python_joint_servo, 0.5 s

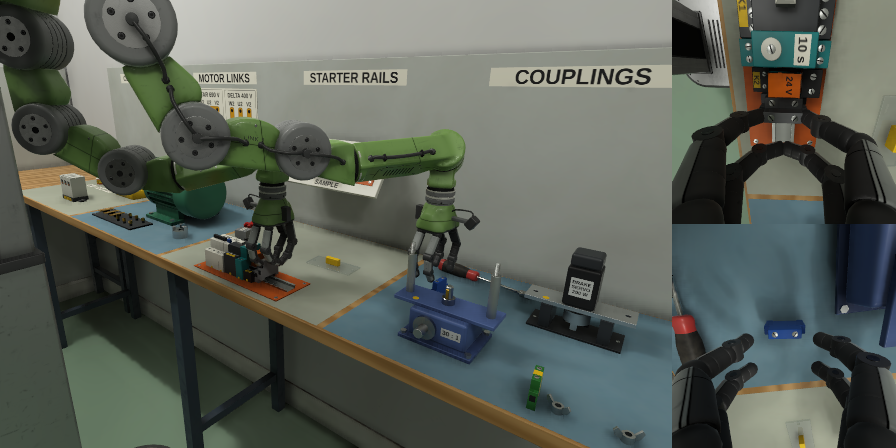R joints 30 24 44 25 142 114 -62, 555 -471 68, 0 0 -100, -99 10 0, 63, tips 19 -40 147, 18 39 147, -18 39 147, -18 -39 147. L joints -51 3 45 57 131 134 1, 373 -162 62, -1 0 -100, 100 0 -1, 33, tips 19 23 146, 18 -26 146, -18 -5 140, -18 5 140. Torso joints 736. Base. Camera -258 -831 439, 75 59 -30, 62 -79 1
right.servo_j([0.521, 0.425, 0.765, 0.439, 2.485, 1.992, -1.074])
right.gripper.move(0.063)
right.move_thumb(0.019, -0.040, 0.147)
right.move_index(0.018, 0.039, 0.147)
right.move_middle(-0.018, 0.039, 0.147)
right.move_ring(-0.018, -0.039, 0.147)
left.servo_j([-0.883, 0.054, 0.789, 0.994, 2.290, 2.333, 0.019])
left.gripper.move(0.033)
left.move_thumb(0.019, 0.023, 0.146)
left.move_index(0.018, -0.026, 0.146)
left.move_middle(-0.018, -0.005, 0.140)
left.move_ring(-0.018, 0.005, 0.140)
torso.move(0.736)
base.move(0.000, 0.000, 0.000)

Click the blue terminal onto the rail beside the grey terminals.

right.servo_j([0.521, 0.428, 0.762, 0.438, 2.486, 1.989, -1.072])
right.move_ring(-0.018, -0.040, 0.147)
left.servo_j([-0.882, 0.067, 0.745, 0.995, 2.324, 2.281, 0.053])
left.gripper.move(0.018)
left.move_thumb(0.019, -0.013, 0.127)
left.move_index(0.018, 0.025, 0.115)
left.move_middle(-0.018, 0.022, 0.122)
left.move_ring(-0.018, -0.022, 0.122)
